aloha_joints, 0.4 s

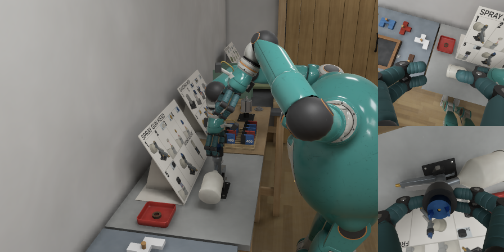R joints 110 14 -76 77 98 -89 1, 395 141 160, 0 0 -100, 8 100 0, 39, tips 0 -31 131, 12 25 130, -12 25 130. L joints 103 107 -42 135 -75 101 -16, 335 335 388, 54 17 -82, 32 -95 1, 42, tips 0 31 129, 12 -29 130, -12 -29 130. Torso joints 475. Base. Camera 51 1270 739, 34 -86 -37, -94 -35 -5
[1.790, 1.868, -0.730, 2.354, -1.316, 1.757, -0.274, 0.33, 0.000, 0.031, 0.129, 0.012, -0.029, 0.130, -0.012, -0.029, 0.130, 1.924, 0.237, -1.320, 1.349, 1.717, -1.547, 0.016, 0.31, 0.000, -0.031, 0.131, 0.012, 0.025, 0.130, -0.012, 0.025, 0.130, 0.475, 0.000, 0.000, 0.000]

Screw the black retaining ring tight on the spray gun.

[1.791, 1.868, -0.730, 2.353, -1.316, 1.758, -0.275, 0.33, 0.000, 0.031, 0.130, 0.012, -0.028, 0.130, -0.012, -0.028, 0.130, 1.963, 0.244, -1.374, 1.342, 1.764, -1.507, 0.875, 0.19, 0.000, -0.010, 0.120, 0.012, 0.009, 0.123, -0.012, 0.009, 0.123, 0.475, 0.000, 0.000, 0.000]
